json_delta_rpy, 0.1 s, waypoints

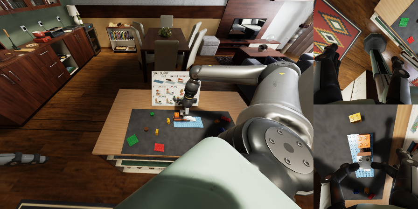R 410 -466 123, 1 2 -100, 84 -55 0, 25, tips 0 -24 130, 23 78 145, 0 19 130, -23 78 145. L 350 249 418, 0 0 -100, 0 -100 0, 126, tips 0 76 145, 23 -74 147, 0 -74 147, -23 -74 147. Base. Head -33 48. Camera 118 -45 723, 56 -36 -74, -54 -84 0

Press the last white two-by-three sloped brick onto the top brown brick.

{"right": {"position": {"x": 1.7, "y": 0.5, "z": -25.0}, "rotation": {"roll": -0.1, "pitch": -0.1, "yaw": 0.3}, "grip": 0.08, "thumb": {"thumb_x": 0.0, "thumb_y": 18.0, "thumb_z": -10.7}, "index": {"index_x": 0.0, "index_y": 1.7, "index_z": -0.4}, "middle": {"middle_x": 0.0, "middle_y": -25.7, "middle_z": -17.0}, "ring": {"ring_x": 0.0, "ring_y": 0.1, "ring_z": -0.1}}, "left": {"position": {"x": 2.0, "y": 0.7, "z": -0.8}, "rotation": {"roll": 0.2, "pitch": 0.0, "yaw": 0.0}}, "head": {"pan": 0.9, "tilt": -0.2}}
